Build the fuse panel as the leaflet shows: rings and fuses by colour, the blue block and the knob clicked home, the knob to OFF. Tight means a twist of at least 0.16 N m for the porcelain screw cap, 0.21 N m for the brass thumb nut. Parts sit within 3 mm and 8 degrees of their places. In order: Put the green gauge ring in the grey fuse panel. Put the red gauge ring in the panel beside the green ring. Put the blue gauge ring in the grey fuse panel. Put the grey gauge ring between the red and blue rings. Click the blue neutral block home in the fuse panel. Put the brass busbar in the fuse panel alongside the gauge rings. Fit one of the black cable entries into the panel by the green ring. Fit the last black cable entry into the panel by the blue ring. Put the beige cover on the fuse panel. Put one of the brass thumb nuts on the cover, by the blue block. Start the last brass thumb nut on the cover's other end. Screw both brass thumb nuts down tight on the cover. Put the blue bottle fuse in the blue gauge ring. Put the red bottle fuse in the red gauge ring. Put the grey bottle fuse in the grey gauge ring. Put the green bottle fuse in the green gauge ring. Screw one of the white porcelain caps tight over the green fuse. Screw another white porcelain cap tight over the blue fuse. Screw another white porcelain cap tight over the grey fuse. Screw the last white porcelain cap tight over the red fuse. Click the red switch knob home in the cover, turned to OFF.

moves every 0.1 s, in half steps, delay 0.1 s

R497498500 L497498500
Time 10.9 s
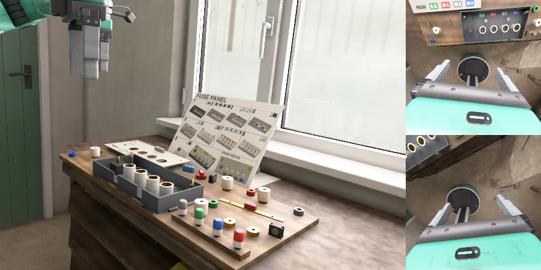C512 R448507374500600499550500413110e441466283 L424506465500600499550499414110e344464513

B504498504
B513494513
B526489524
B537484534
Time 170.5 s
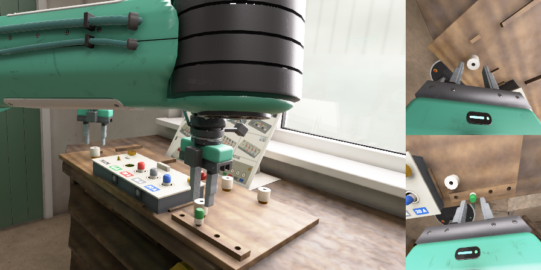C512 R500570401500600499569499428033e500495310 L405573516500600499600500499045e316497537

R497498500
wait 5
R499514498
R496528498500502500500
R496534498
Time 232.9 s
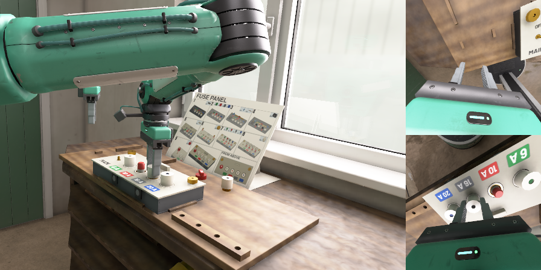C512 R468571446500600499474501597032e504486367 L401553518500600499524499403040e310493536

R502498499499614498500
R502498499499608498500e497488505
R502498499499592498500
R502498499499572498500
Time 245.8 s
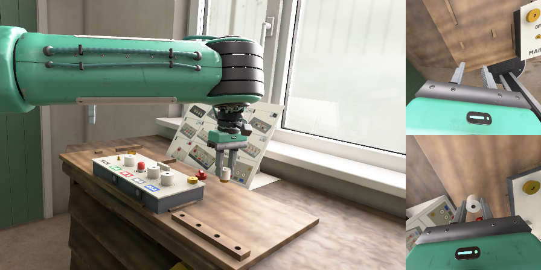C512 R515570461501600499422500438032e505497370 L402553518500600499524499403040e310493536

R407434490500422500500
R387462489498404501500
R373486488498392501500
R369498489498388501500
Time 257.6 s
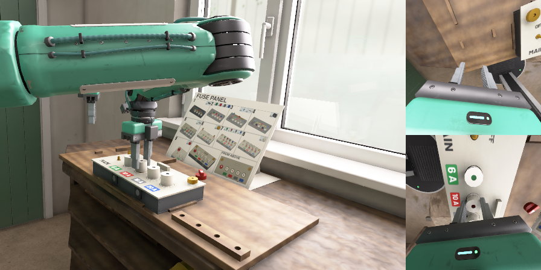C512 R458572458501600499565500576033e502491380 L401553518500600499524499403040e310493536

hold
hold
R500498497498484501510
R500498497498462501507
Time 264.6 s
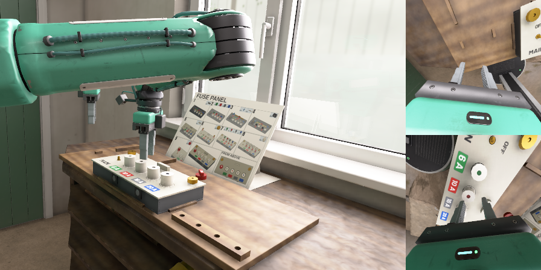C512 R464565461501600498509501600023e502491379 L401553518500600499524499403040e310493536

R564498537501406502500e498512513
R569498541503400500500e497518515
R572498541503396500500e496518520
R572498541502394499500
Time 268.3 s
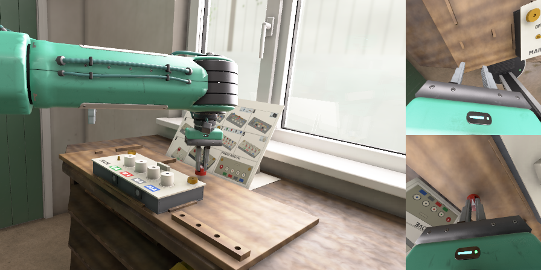C512 R500575483501600499404500473011e498504391 L402553518500600499524499403040e310493536

R441426496500448500500e497456500
R421458494500430500500e495474507
R404482493498412501500
R394494491498398501500
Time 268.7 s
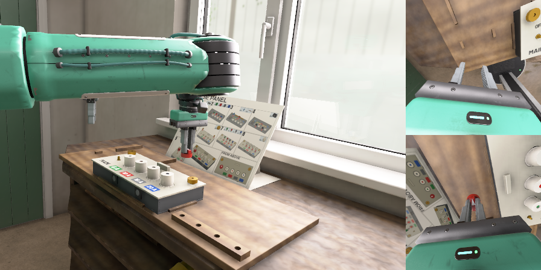C512 R483565482501600499430500429011e498498391 L401553518500600499524499403040e310492536

R387500491500394500500
R384500491501392502500
R386498493500392503500
R390498492498396501500e479500537
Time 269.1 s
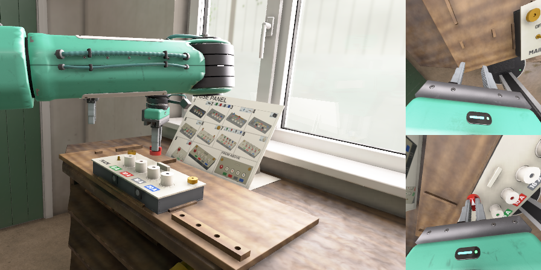C512 R459565481501600499504499400011e495498396 L401553518500600499524499403040e310492536

R400500491500406500500e477500538
R417500492500420500500e479504534
R437498494498440501500e481504530
R455500494498458501500e487500519
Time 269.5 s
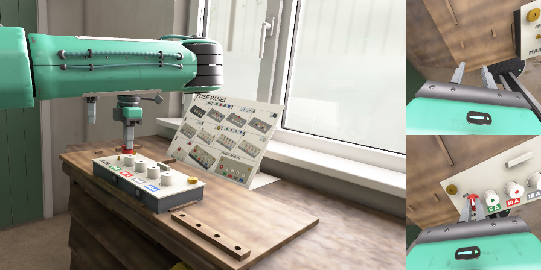C512 R440565480501600499560498420011e491498404 L401553518500600499524499403040e310493536

R475504495501476502500e492506512
R489508496501488502500
R497506497
hold
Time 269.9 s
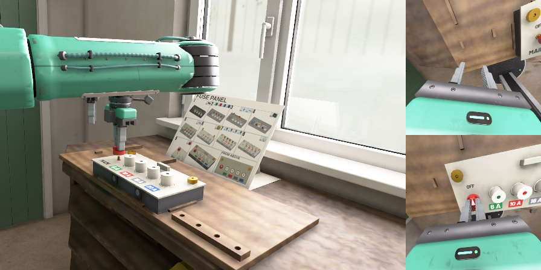C512 R437567480500600499570499428011e490499405 L401553518500600499524499403040e310493536

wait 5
R499500498
R498504501
R498506501
R499506498500502500500
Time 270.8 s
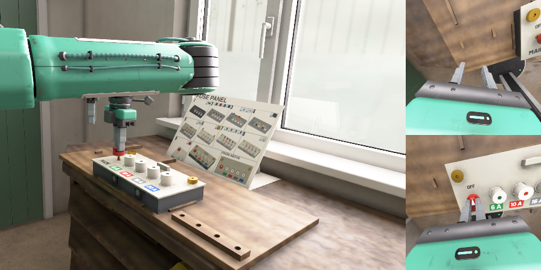C512 R436567480500600499569499428011e489500406 L401553518500600499524499403040e310493536

R499508498
R500510497
R500510497
R500510497
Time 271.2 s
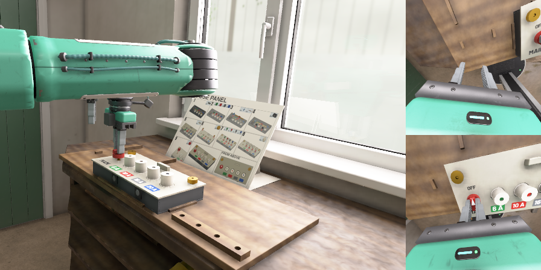C512 R436570480500600499569499427011e489501406 L401553518500600499524499403040e310493536

R500506497
R499504498
hold
hold
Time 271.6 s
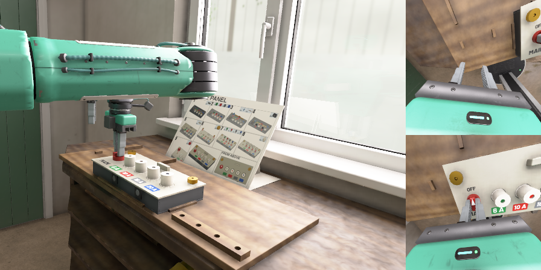C512 R436571480501600499569499427011e489502406 L401553518500600499524499403040e310493536

hold
R500506497
R500510497
R500516497
R500520497
R500520497
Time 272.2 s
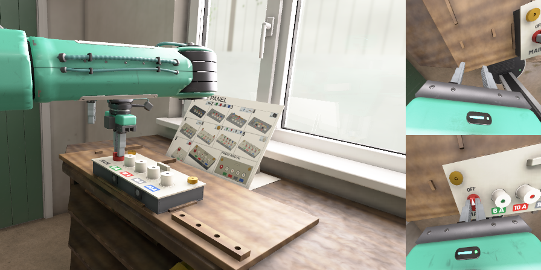C512 R436571480501600499569499427011e489502406 L401553518500600499524499403040e310493536

R500522497
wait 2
R499516496
R499508496
R499502496
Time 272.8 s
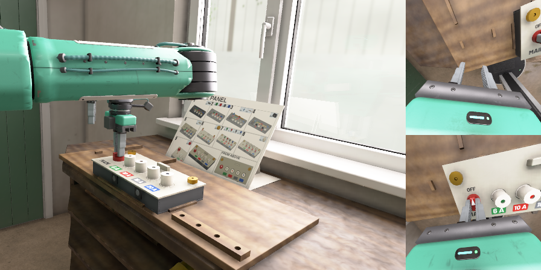C512 R436571480501600499569499427011e489502406 L401553518500600499524499403040e310493536

R497498497
R497494497
R497492497
hold
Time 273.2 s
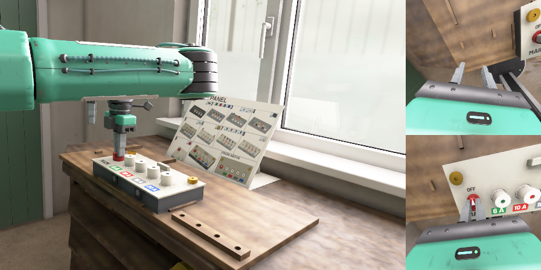C512 R436571480501600499569499427011e489502406 L402553518500600499524499403040e310493536

hold
R499494498
R499498498500500500510
R500498497500500500509
R500498497
R500500497
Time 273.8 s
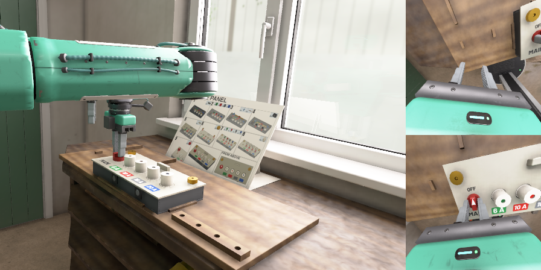C512 R436571480501600499569499427020e489502406 L401553518500600499524499403040e310493536

hold
hold
hold
R500484497
R502464496
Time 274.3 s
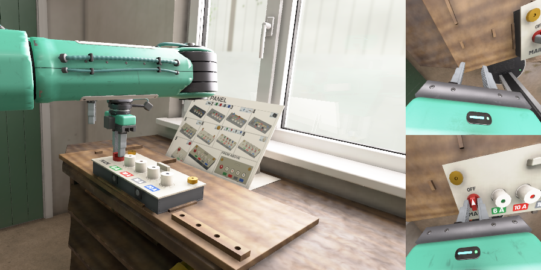C512 R436571480501600499569499427020e489501406 L401553518500600499524499403040e310493536

R506430489
R514408480
R529420467
R545452451500500500520
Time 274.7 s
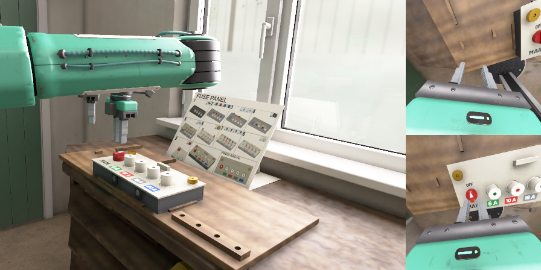C512 R438556478501600499569499427020e492493400 L401553518500600499524499403040e310493536

R565478431
R579492417e545496406
R586496407e545498390
R590496402e540504381
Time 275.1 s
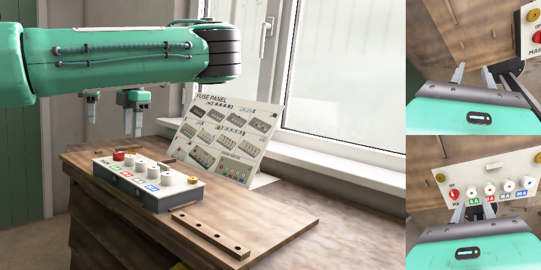C512 R453551463501600499569499427040e502491380 L402553518500600499524499403040e310493536

R591498400e532506378
R594498401
R594498401
R594498401499500498500
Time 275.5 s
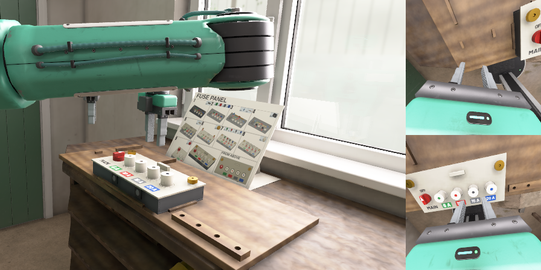C512 R473551441500600500569500427040e507493351 L401553518500600499524499403040e310493536

R592498402
R588496406e490510387
R580496415e486508407
R569496427e484508424
